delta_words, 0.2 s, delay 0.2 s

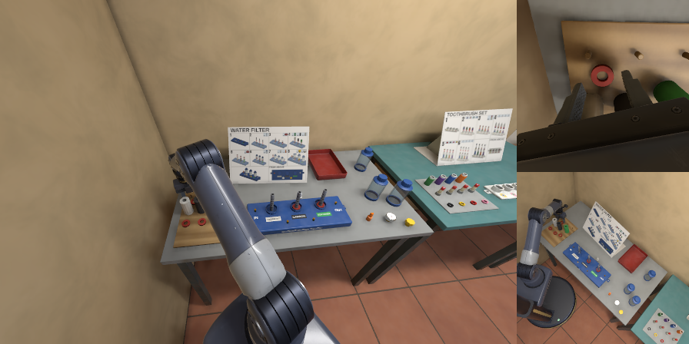R -313 692 587, 0 100 0, 91 0 41, 54. Base. Camera 731, 0 67 74, 100 0 0

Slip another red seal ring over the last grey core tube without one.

R left 1 down 24 B500500500
